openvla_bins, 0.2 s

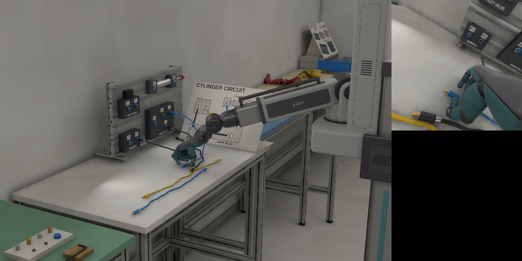R -53 152 2455, -12 99 7, -88 -14 46, 10, tips 17 27 104, 18 68 105, 6 36 87, -9 31 78, -18 32 70. Base. Camera 809, 0 -96 -27

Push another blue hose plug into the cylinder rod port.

123 129 131 128 135 130 28 128 128 128 128 128 128 128 128 128 128 128 128 128 128 128 128 128 128
